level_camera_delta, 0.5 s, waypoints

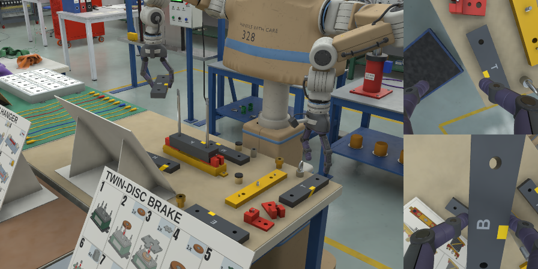R -171 454 1481, -1 100 1, 100 1 -3, 43, tips 0 -8 146, 0 51 147. L 313 563 1097, 0 100 0, -37 0 93, 65, tips 0 19 146, 0 -63 147. Base. Camera 1510, 0 40 91, 100 1 0

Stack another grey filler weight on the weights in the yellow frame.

R578447408500425499485t500529482i500452490 L501500499500500500499t500501500i500500500 B500500500
